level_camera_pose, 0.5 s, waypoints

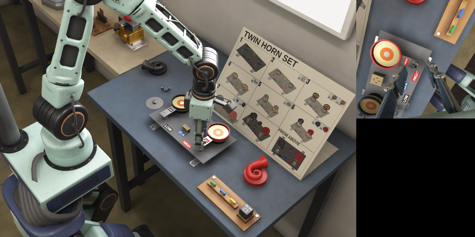R 73 970 858, 0 100 0, -21 0 -98, 45. Base. Camera 1056, 0 72 69, 100 -1 0
R518742464500600500479500402045 B500500500

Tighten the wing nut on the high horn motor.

R518742464500600500583500444045
